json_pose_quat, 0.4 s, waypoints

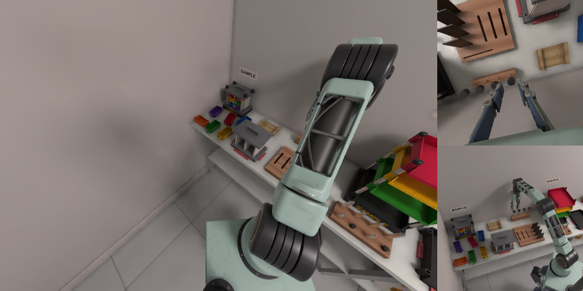R 529 -376 161, -1 -1 -100, 74 67 -1, 37. Base. Camera -4 131 647, 63 -3 -78, -6 -100 0
{"arm": {"position": [0.529, -0.376, 0.161], "rotation": [0.002, -0.403, -0.915, 0.006], "gripper": 0.037}, "base": [0.000, 0.000, 0.000]}

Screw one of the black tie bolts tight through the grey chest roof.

{"arm": {"position": [0.532, -0.375, 0.126]}}
